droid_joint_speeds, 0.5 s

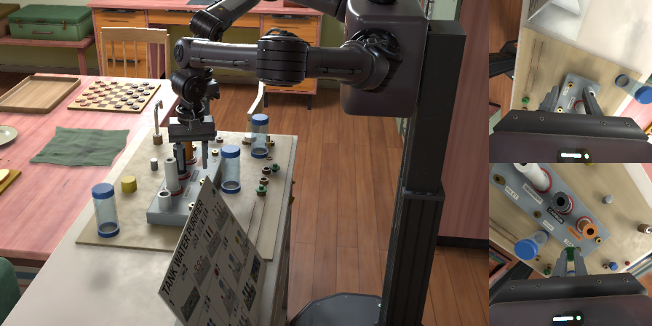R joints 107 9 -115 78 -72 21 109, 536 -31 201, -1 0 -100, 75 -66 -1, 12. L joints 115 50 -120 100 -77 13 63, 496 274 218, 1 0 -100, 96 26 1, 47. Torso joints 838. Base. Camera 179 1505 922, 13 -86 -49, -99 -15 0

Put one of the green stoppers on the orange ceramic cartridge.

[-0.09, -0.23, -0.20, -0.62, 0.05, 0.23, -0.22, 0.92, 0.13, 0.36, -0.05, 0.10, -0.13, -0.06, -0.26, 0.58, 0.000, 0.000, 0.000, 0.000]
